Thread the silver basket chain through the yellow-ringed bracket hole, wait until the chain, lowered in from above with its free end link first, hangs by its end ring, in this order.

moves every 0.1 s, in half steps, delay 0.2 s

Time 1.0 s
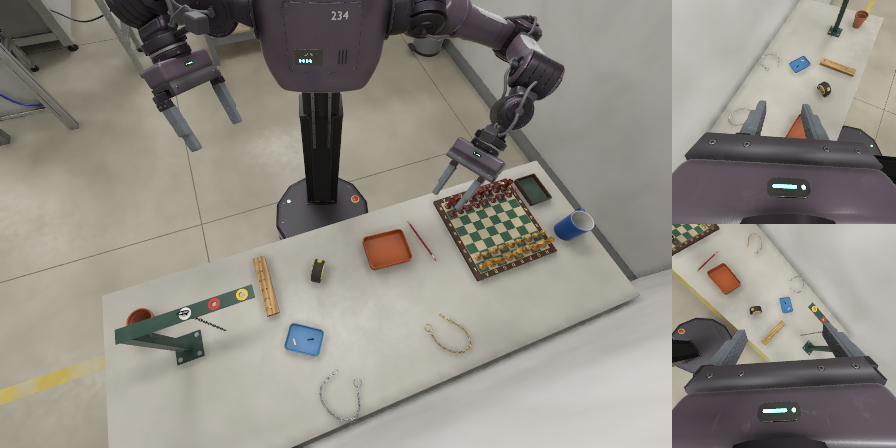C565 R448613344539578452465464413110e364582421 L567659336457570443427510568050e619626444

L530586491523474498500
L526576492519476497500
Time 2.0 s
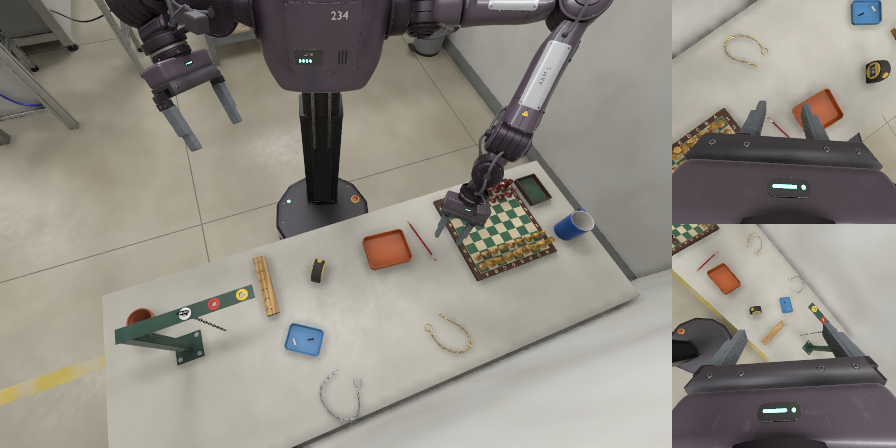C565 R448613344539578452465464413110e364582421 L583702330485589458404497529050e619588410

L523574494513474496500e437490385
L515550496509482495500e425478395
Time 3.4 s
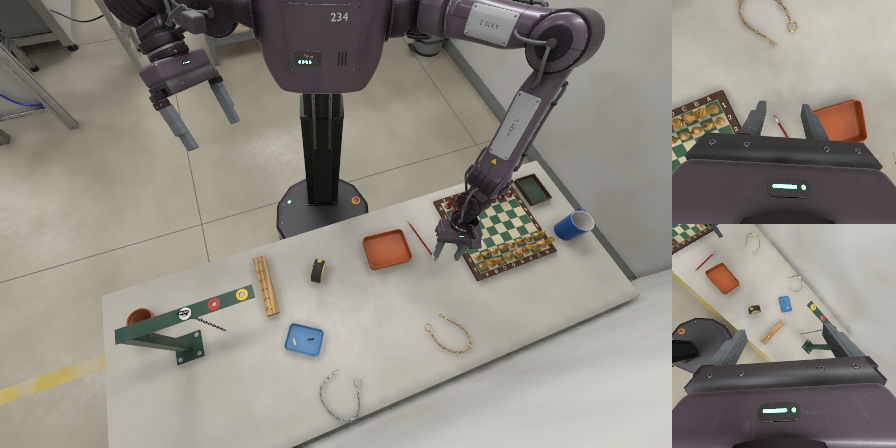C565 R445613343537578450462463415110e364582422 L586719322495594466401500512050e596583370

B542507444
B545507438
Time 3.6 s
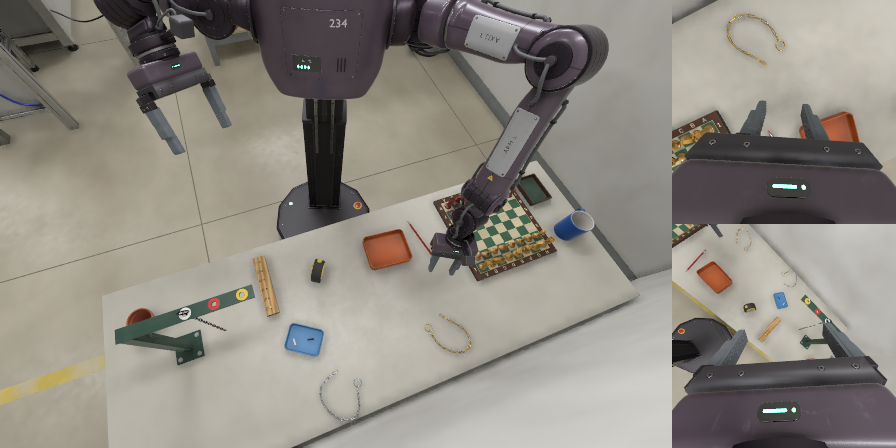C565 R439613339533578447456464418110e365582424 L578719307493594466402500519050e592583355

B546507435
B545507436
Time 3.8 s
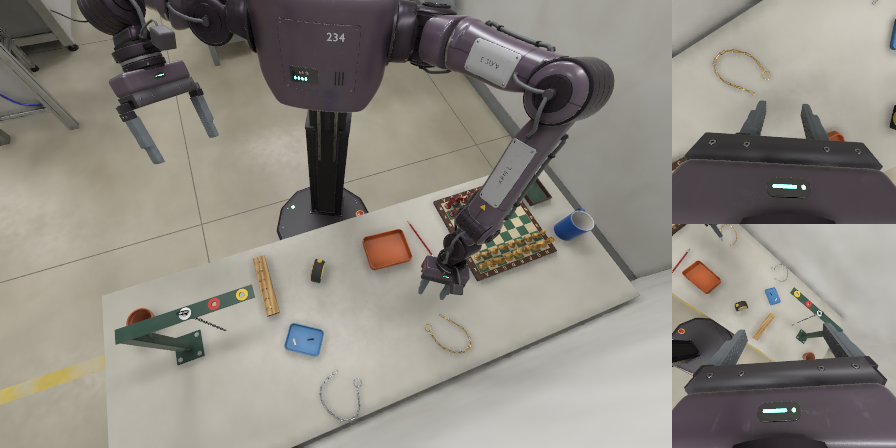C565 R432613333528578445448464422110e366582427 L567720288490594467404499529050e585583336

B543506439
B538506446
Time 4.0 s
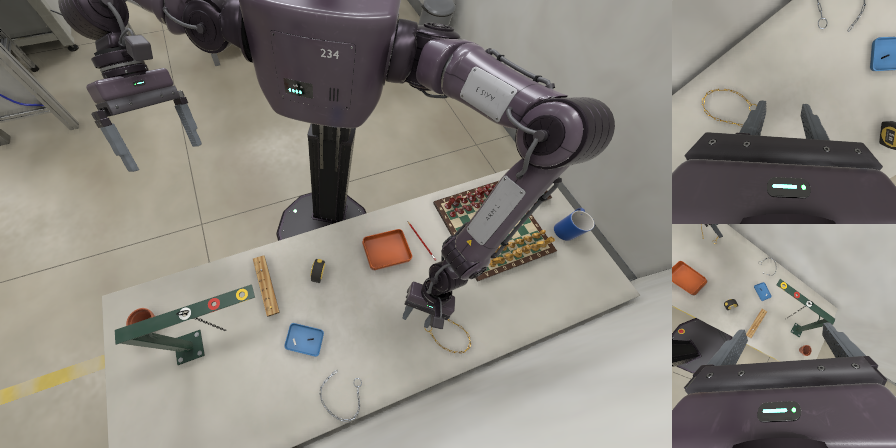C565 R424613330522578442441464428110e367583429 L553720272486594469408499538050e576583317

B532505455
B524504466
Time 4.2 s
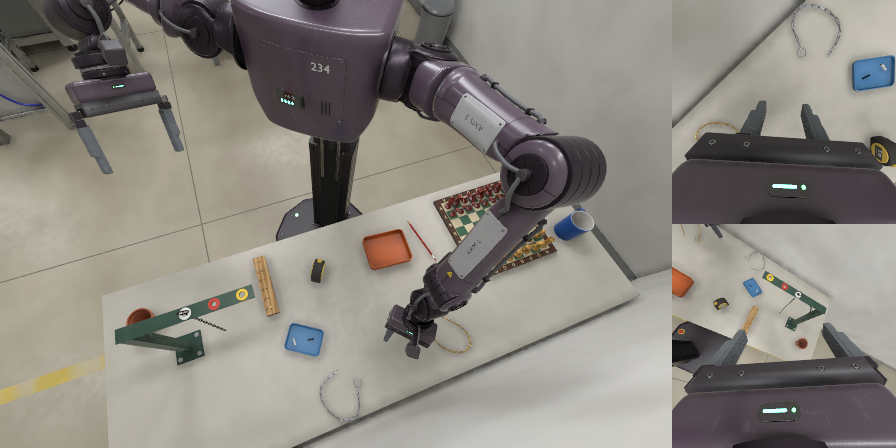C565 R416613328517578440435464434110e368583432 L540720258484594470411500546050e567583302

B516503479
B506502492
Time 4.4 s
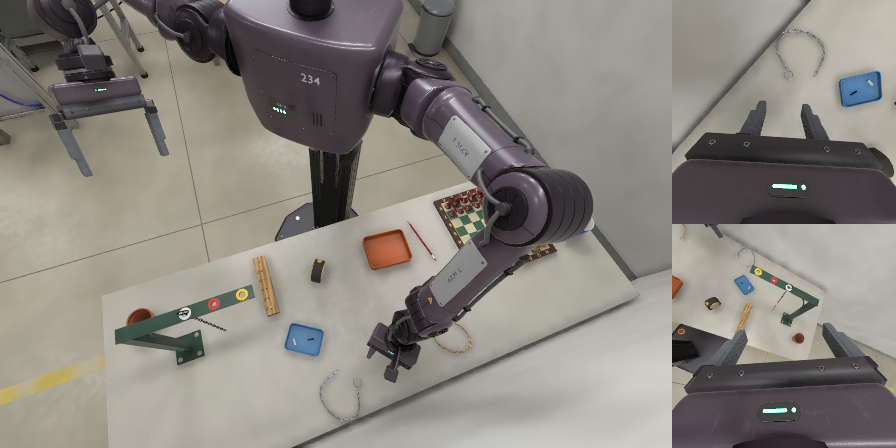C565 R410613326514578439431464437110e368583433 L530720250482594471414500551050e560583292

hold
hold
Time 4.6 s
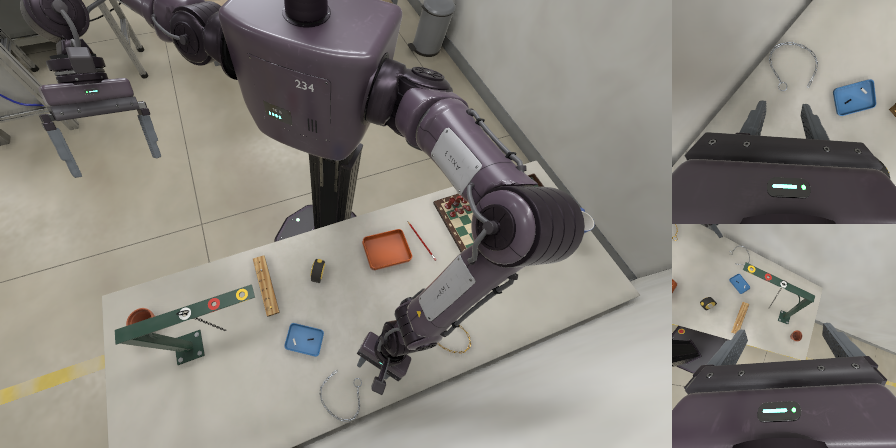C565 R409613326513578439430464438110e369583433 L528720248482594471415500552050e558582289

hold
hold
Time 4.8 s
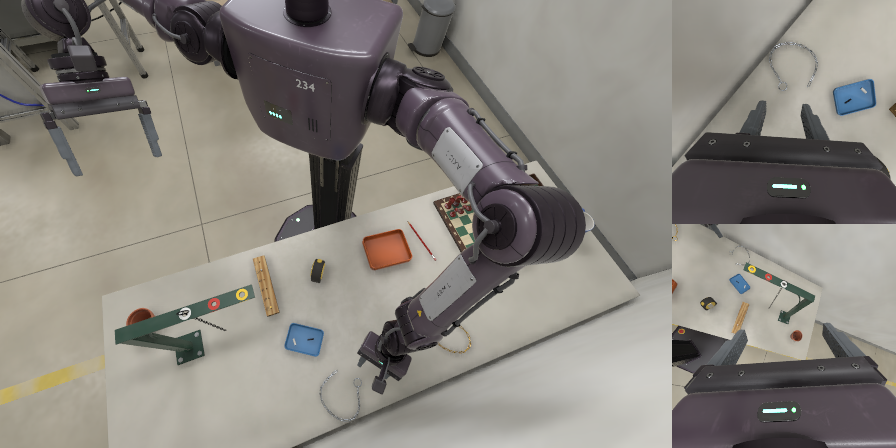C565 R410613327513578439430463438110e369583433 L529719249482594471415500552050e558582290

hold
L500500500
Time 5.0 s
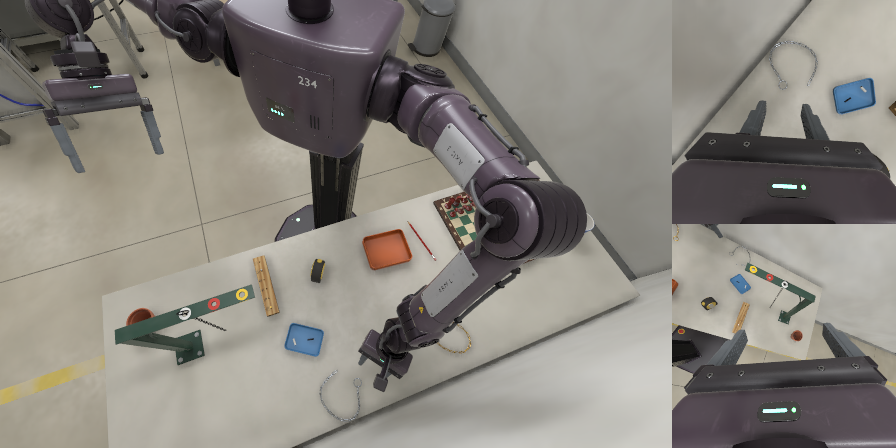C565 R410613327513578439430464438110e369582433 L529719249482594471415500552050e558583290

R503500505
R505504507e500506500 Le502502502
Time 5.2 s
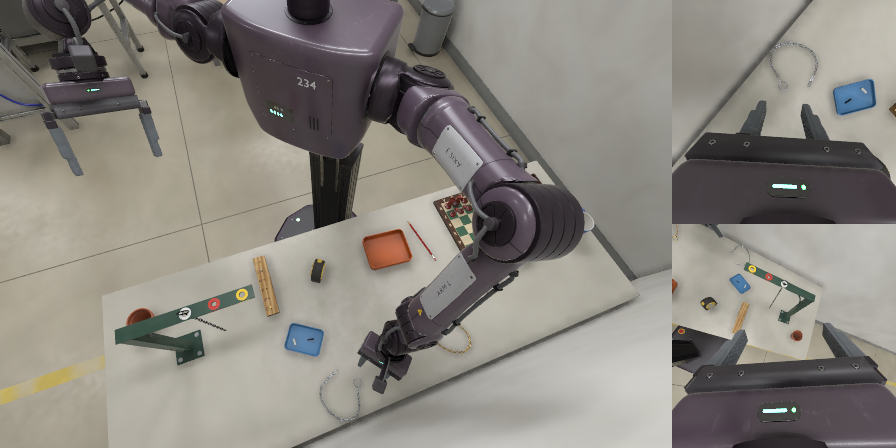C565 R409613326513578439430464438110e369582433 L528720248482594471415500552050e558583289

R503508507e500508500 L501496504
R499512504e502508500 Le501502504
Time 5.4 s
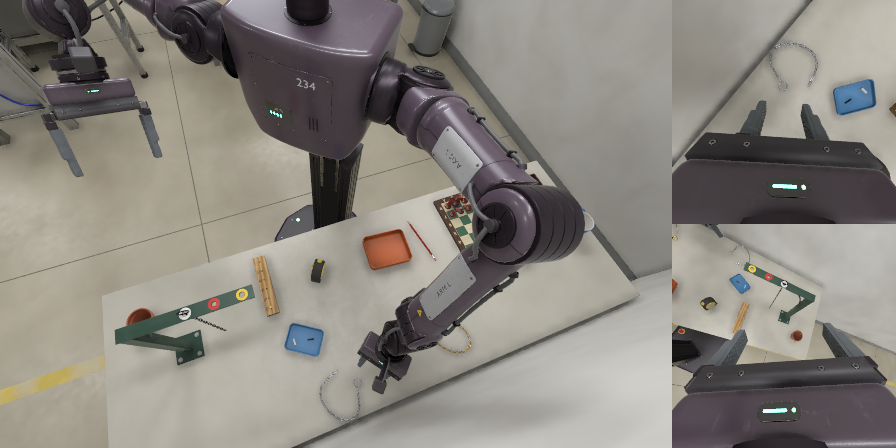C565 R410614326513578439430464438110e369583433 L528719248482594471415500552050e558583290

R498516502e502512500 Le501504504
R500520502e500516500 Le501506506
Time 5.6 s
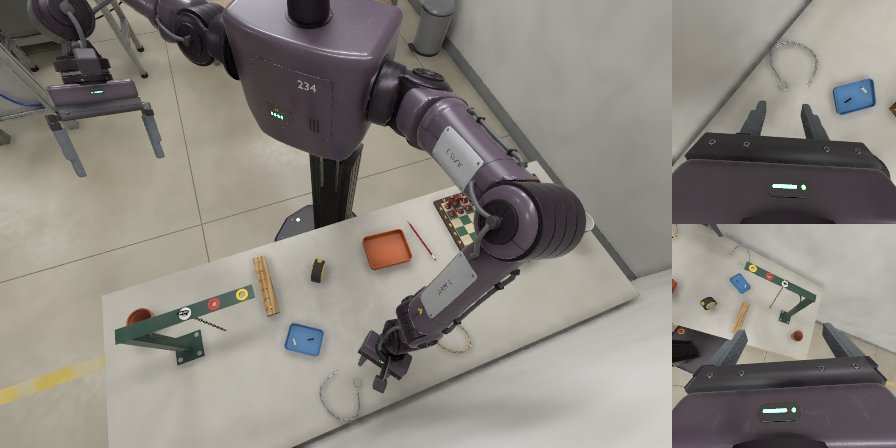C565 R410615327513578439430464438110e369585433 L528719249482594471415500552050e559583290

R502520502e500518500 L500496500e503504507
R501524504e500522500 Le503506509
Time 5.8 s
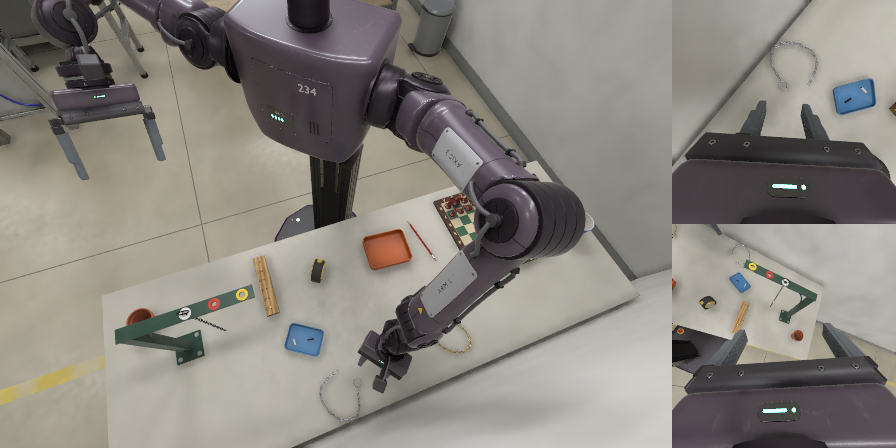C565 R409618326513578439430464438110e369587433 L529719248482594471415500552050e559583291

R501528504e502526500 Le504506511
R501530504e502528500 Le504508511
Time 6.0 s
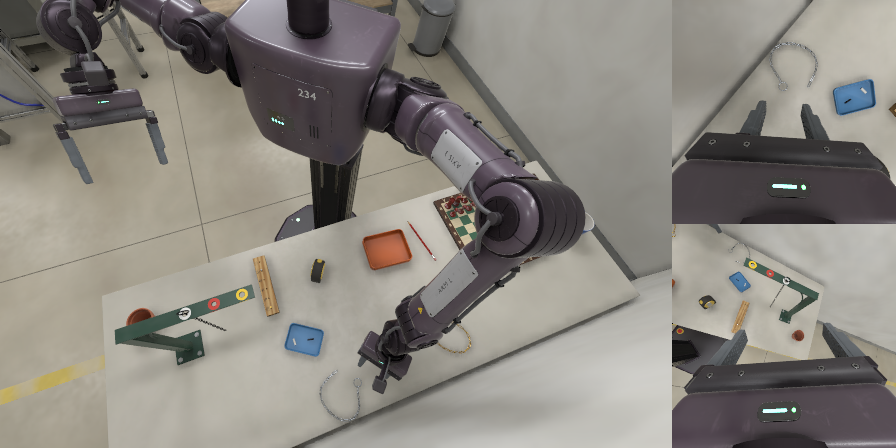C565 R409620326513578439430464438110e369590433 L528719248482594471415500552050e560584292

R500532502e500528500 Le504508513
R500534502e500532498 Le504510515
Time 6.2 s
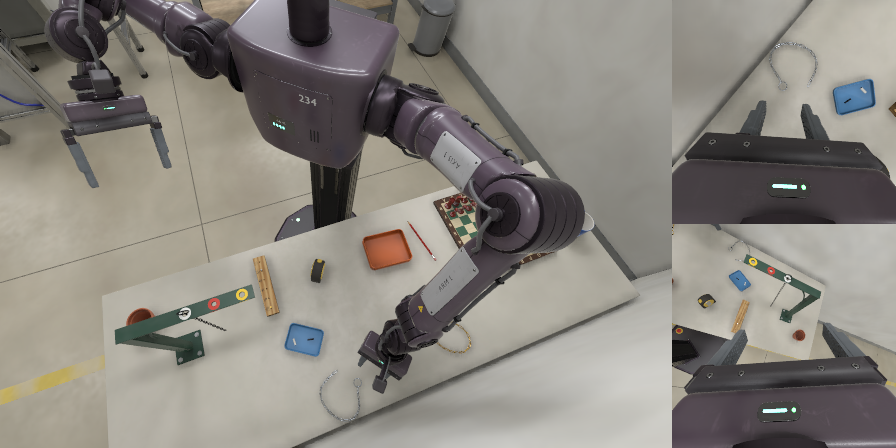C565 R410624327513578439430464438110e369594433 L529719249482594471415500552050e561584294

R502536502e500534500 Le504510515
R501538504e500534500 Le503510517
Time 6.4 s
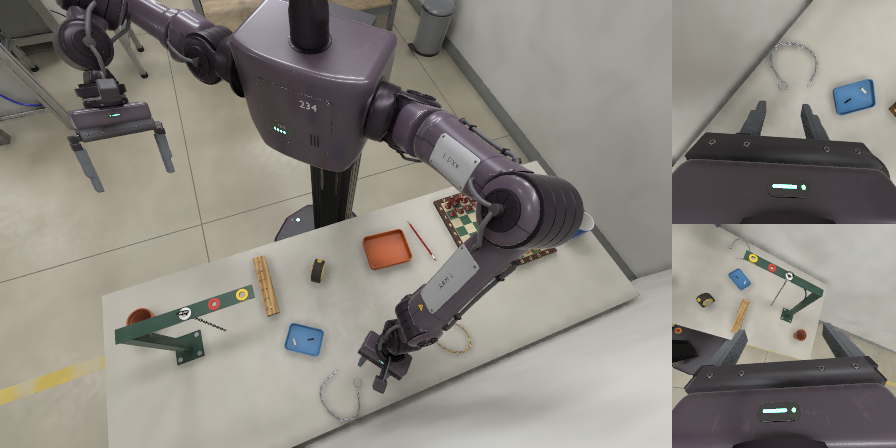C565 R409628326513578439430464438110e369598433 L528719248482594471415500552050e561585295

R501540504e500536500 Le503512517
R502542502e500538500 Le505512519
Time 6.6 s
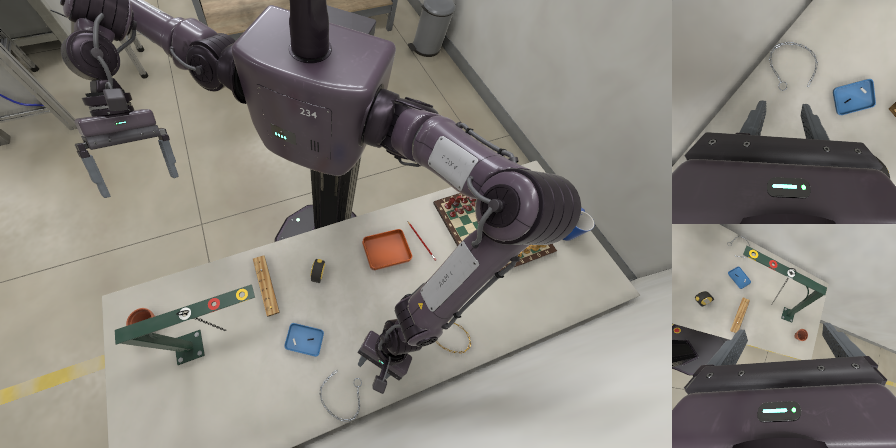C565 R410632326513578439430464438110e369602433 L528719248482594471415500552050e562586297

R500542502e500538498 Le503514519
R500542502e500540500 Le503514519
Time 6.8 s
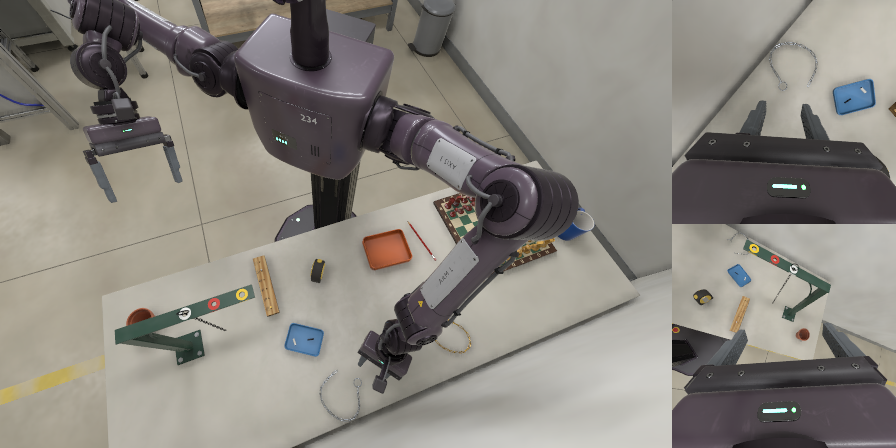C565 R410637327513578439430464438110e369607433 L529719249482594471415500552050e563587300

R502542502e500540500 Le503514521
R501544504e500542500 Le503516521
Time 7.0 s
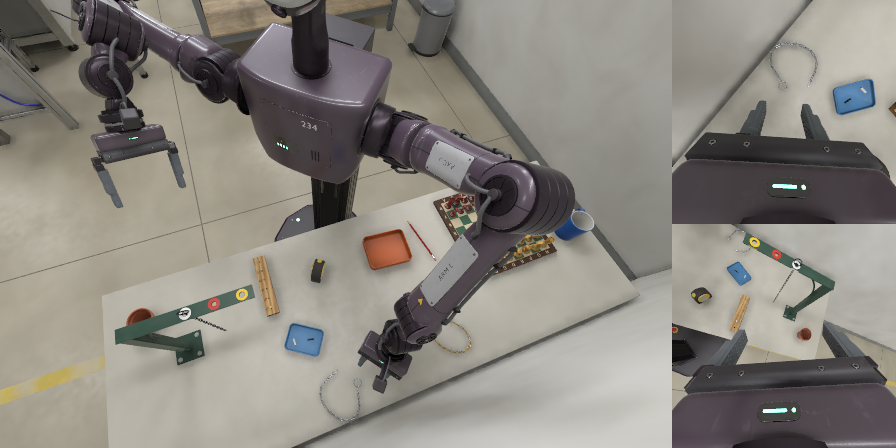C565 R409642326513578439430464438110e369611433 L528719248482594471415500552050e564589302

R501542504e500540500 Le503516521
R502540502e500538500 Le501516520
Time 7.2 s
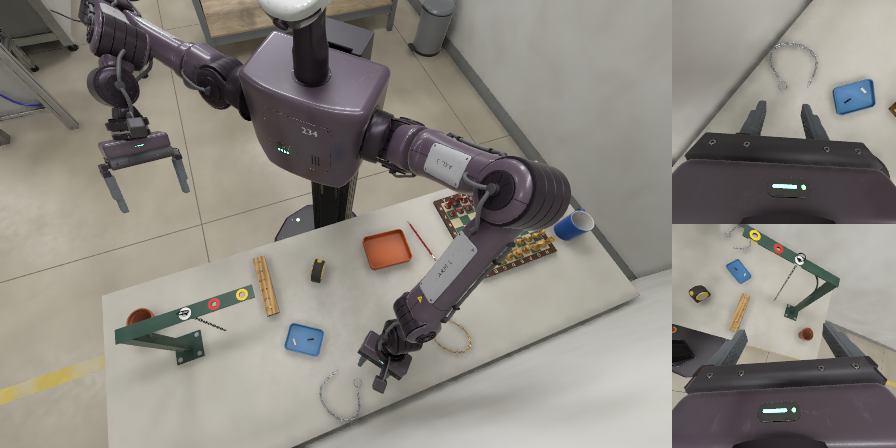C565 R410647327513578439430464438110e369617433 L529719248482594471415500552050e564590305

R500538502e500536500 Le501518520
R500538502e500536500 Le503518521
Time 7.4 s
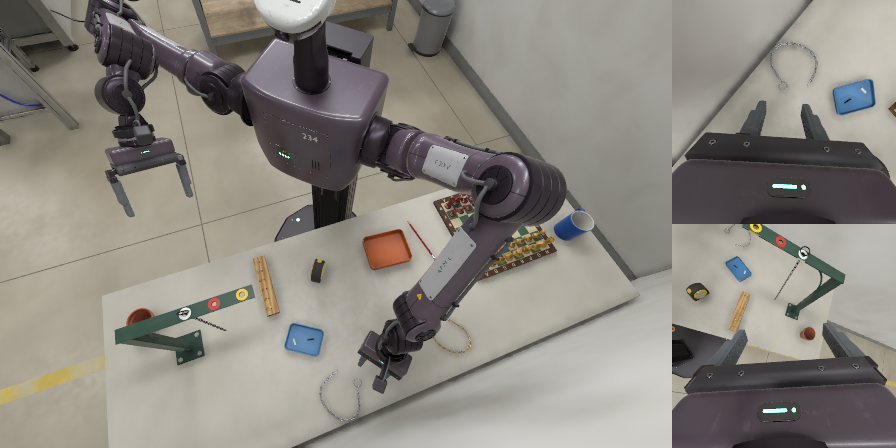C565 R410652327513578439430464438110e368621433 L528719249482594471415500552050e565592308

R502536502e500536500 Le501518520
R501538504e502536500 Le501520522
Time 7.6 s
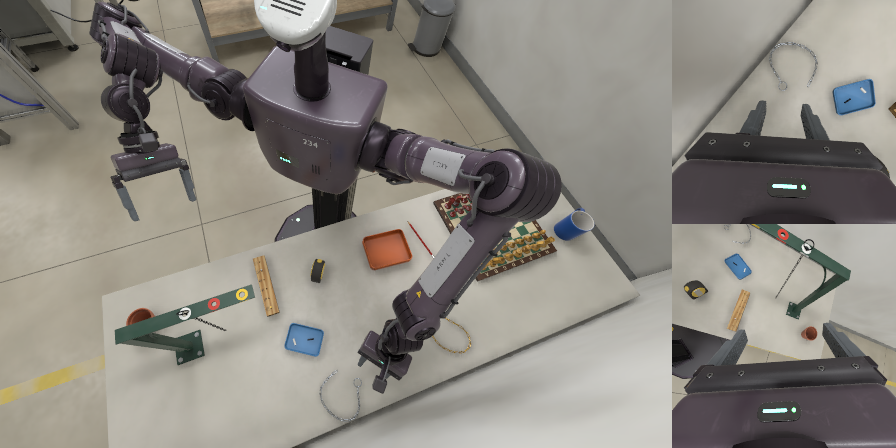C565 R409656326513578439430464438110e368626433 L529719248482594471415500552050e565594310

R501538504e502536500 Le502522523
R502536502e502534500 Le504524523
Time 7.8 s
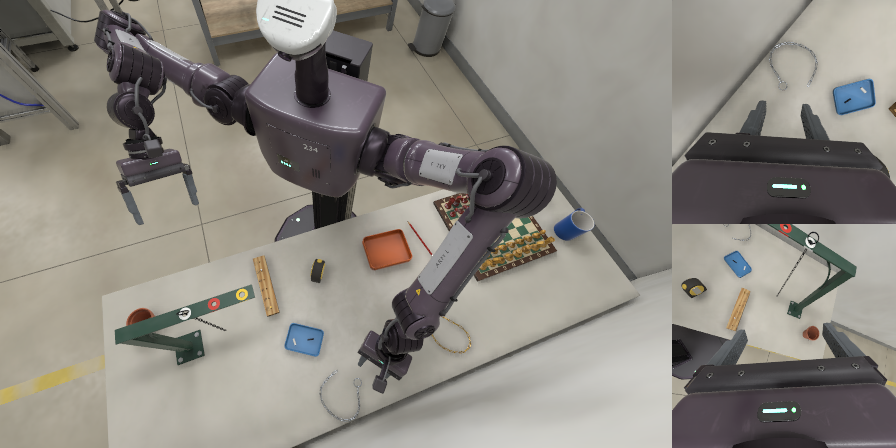C565 R409661327513578439430464438110e368630433 L528719249482594471415500552050e565596313

R500534502e502534500 Le506526523
R500532502e504532503 L502500502e507528521
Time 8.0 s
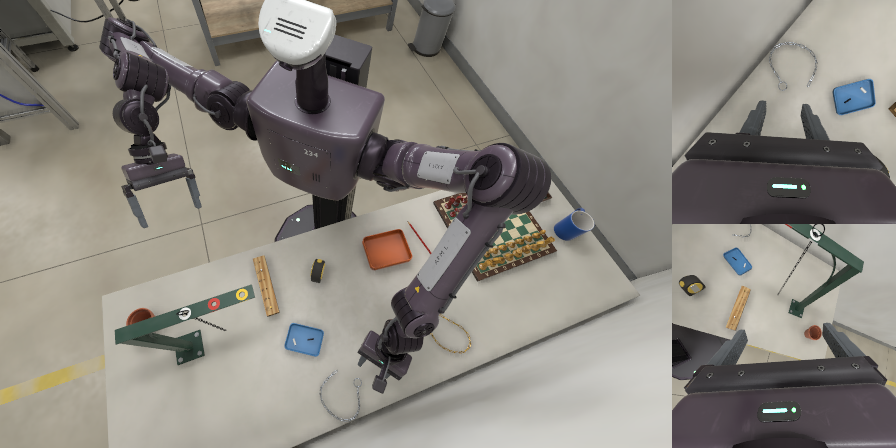C565 R410665327513578439430464438110e369634433 L528719249482594471415500552050e566598316

R502530502e504530503 Le507526521
R502528502e502526500 Le505524517
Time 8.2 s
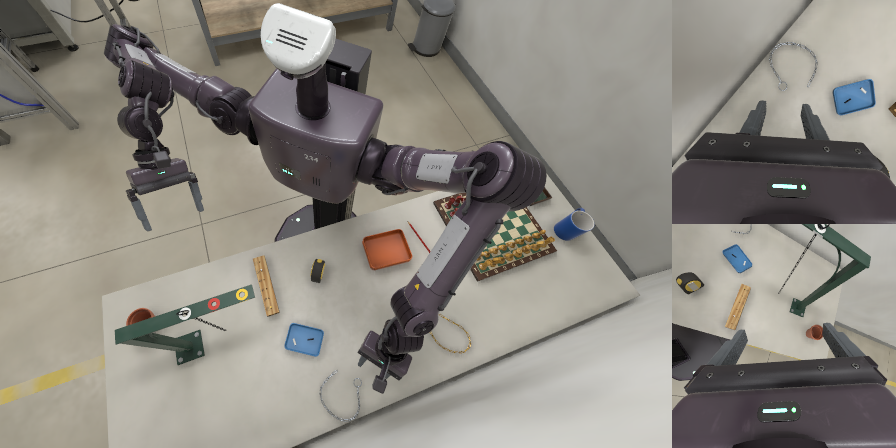C565 R409669327513578439430464438110e369638433 L529719249482594471415500552050e567601319

R500524502e500524500 Le504520511
R500522502e500520500 L500500500e503518509
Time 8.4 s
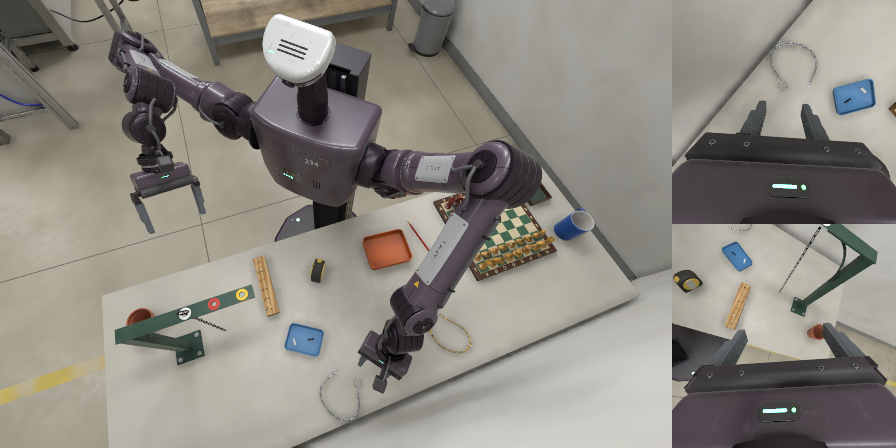C565 R410672327513578439430464438110e369641433 L529719249482594471415500552050e568604322

R502520502e500518500 Le501516506
R502516502e500514500 Le501514506
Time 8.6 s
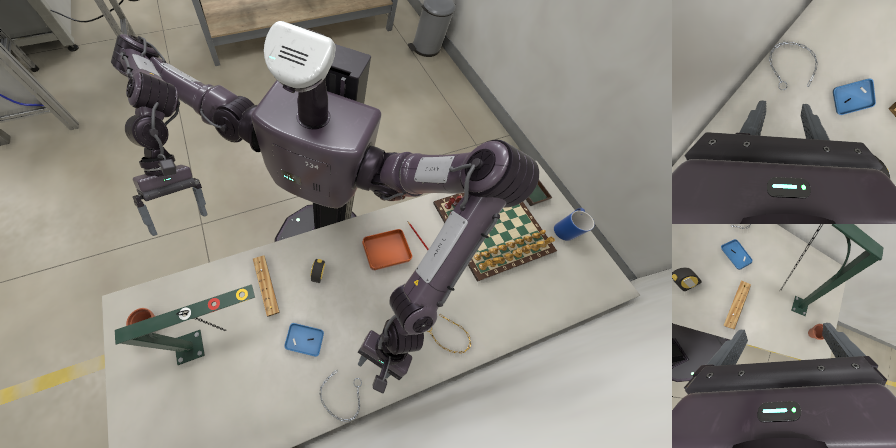C565 R409675327513578439430464438110e369644433 L529719249482594471415500552050e569606323

R502512502e500510500
R502508502e500506500
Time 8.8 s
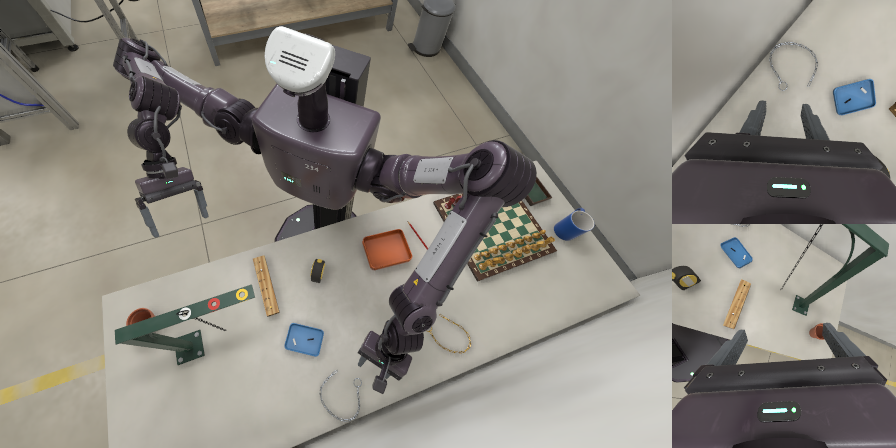C565 R410676327513578439430464438110e369646433 L529719248482594471415500552050e569607324

R500506502e500504500
hold
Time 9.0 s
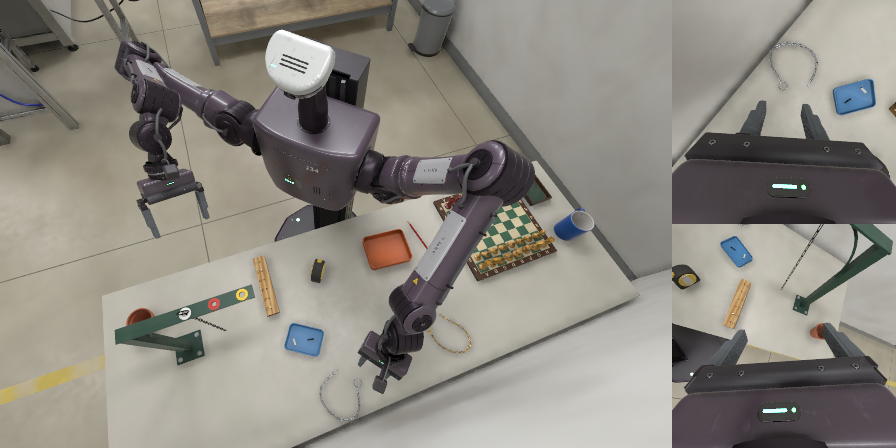C565 R410677327513578439430464438110e369647433 L529719248482594471415500552050e569608325

hold
hold
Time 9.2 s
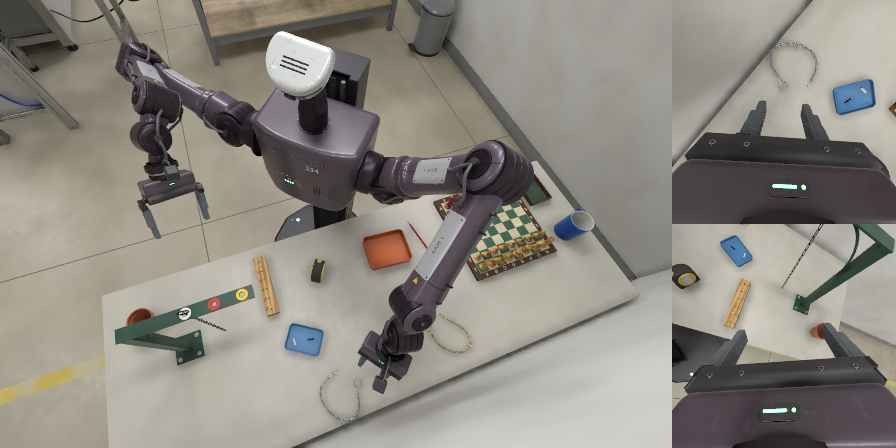C565 R409678326513578439430464438110e369647433 L528719248482594471415500552050e569608325

L496518497505500497496e500516474
L494536489509500493500e498530451
L491556480516500490500e487544431
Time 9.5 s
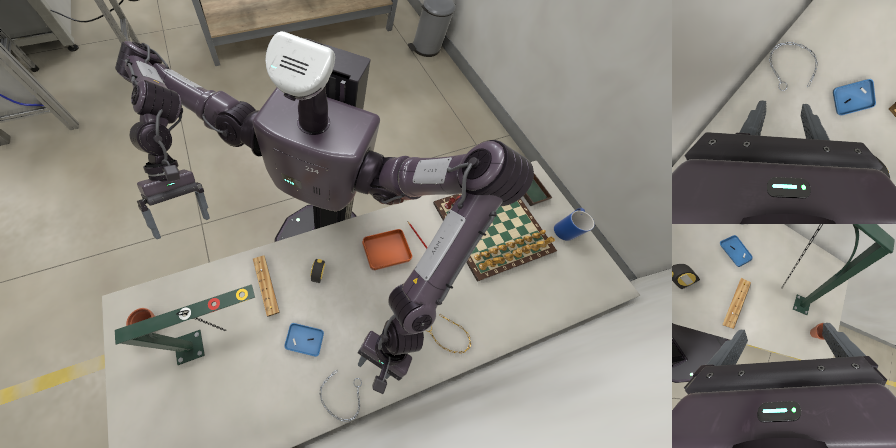C565 R409678327513578439430464438110e369647433 L528719248482594471415500552050e569609323

L488568476520500489500e475554417
L487576478520498487500e466562418
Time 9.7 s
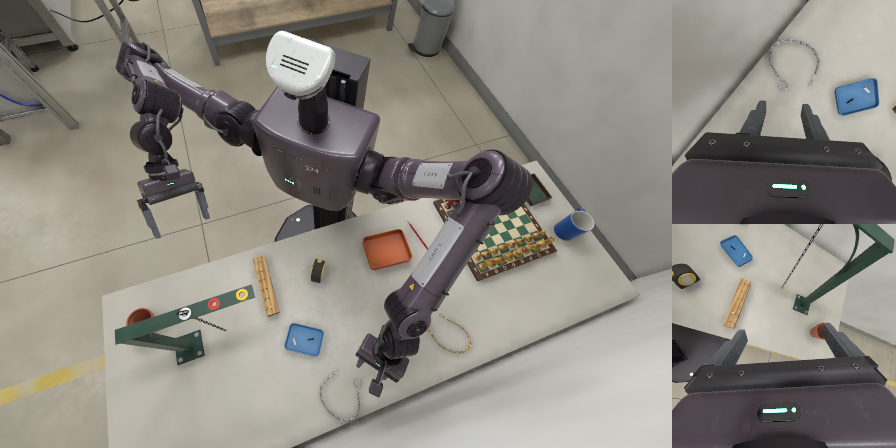C565 R409678327513578439430464438110e369647433 L527724247485596476415500552050e568614316

L489578482520500487500e460566423
L490578486520500487500e456570430
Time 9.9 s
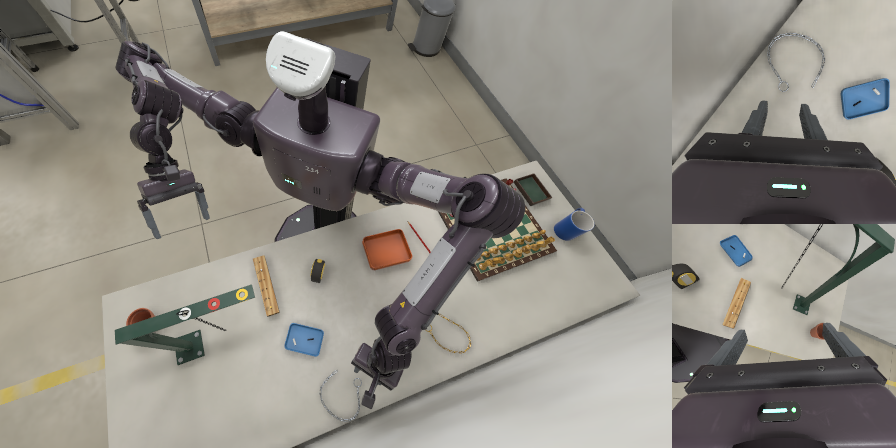C565 R409678326513578439430464438110e369647433 L526733243490598484415500552046e564621306

L493574491518500489500e459570441
L497556495511500494500e472554461
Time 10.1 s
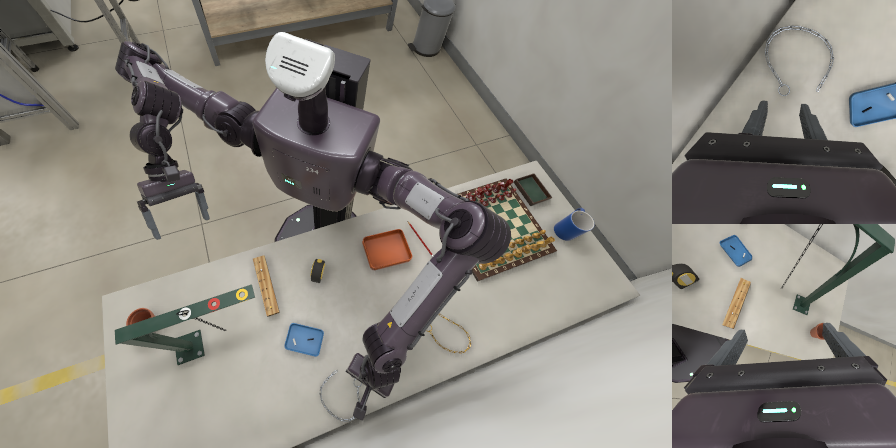C565 R409678326513578439430464438110e369647433 L525742241495600492415500552046e560629298

L498534500505500497500e485534479
L500514502e494518489
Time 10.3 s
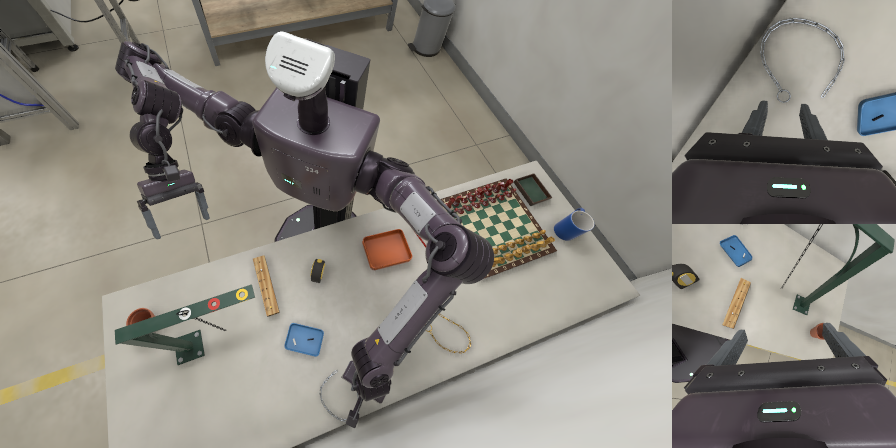C565 R409678326513578439430464438110e369647433 L524750240499600499415500552046e556635294

R501498504
hold
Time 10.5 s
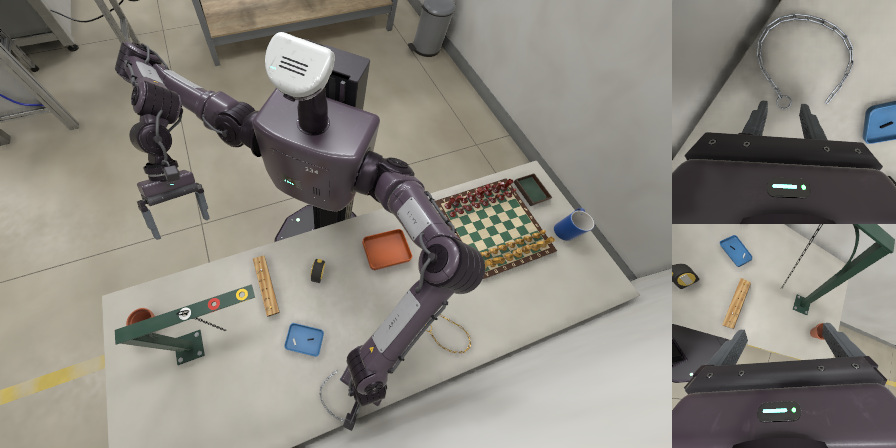C565 R409678326513578439430464438110e369647433 L524753240500600500414500552046e556637293

hold
hold
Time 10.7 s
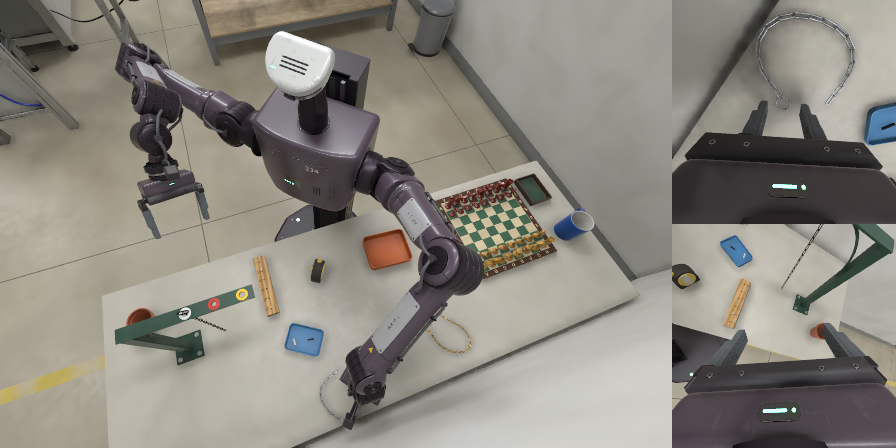C565 R410678327513578439430464438110e369647433 L524753240500600500414500552046e556637293

hold
L502496502
L504496503
